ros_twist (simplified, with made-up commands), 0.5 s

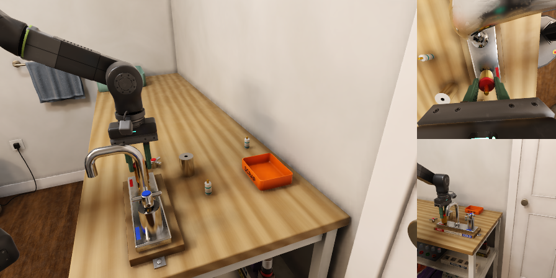R 423 -357 907, 0 0 -100, -72 70 0, 34. Camera 23 -833 1262, 76 49 -44, 52 -85 -5

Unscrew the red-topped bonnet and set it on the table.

twist: {linear: {x: -0.001, y: 0.000, z: 0.002}, angular: {x: 0.00, y: 0.00, z: 2.10}}
gripper: {position: 0.044}
